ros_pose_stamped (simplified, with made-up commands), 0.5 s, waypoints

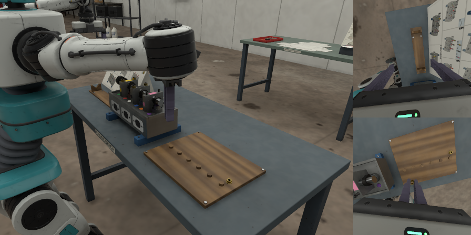R 349 -317 146, 0 -1 -100, -53 -85 1, 12. L 443 324 214, 0 0 -100, 99 -15 0, 128. Base. Camera -178 -865 504, 65 63 -43, 70 -71 1
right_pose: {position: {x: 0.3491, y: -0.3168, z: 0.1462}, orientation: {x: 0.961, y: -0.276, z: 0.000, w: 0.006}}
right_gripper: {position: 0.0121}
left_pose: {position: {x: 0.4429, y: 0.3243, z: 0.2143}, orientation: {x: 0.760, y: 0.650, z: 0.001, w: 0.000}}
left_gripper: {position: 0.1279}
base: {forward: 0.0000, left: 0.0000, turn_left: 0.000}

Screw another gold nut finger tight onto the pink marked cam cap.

right_pose: {position: {x: 0.3773, y: -0.2121, z: 0.1909}, orientation: {x: 0.989, y: 0.150, z: -0.001, w: 0.003}}
right_gripper: {position: 0.0005}
left_pose: {position: {x: 0.4428, y: 0.3245, z: 0.2145}, orientation: {x: 0.760, y: 0.650, z: 0.000, w: 0.001}}
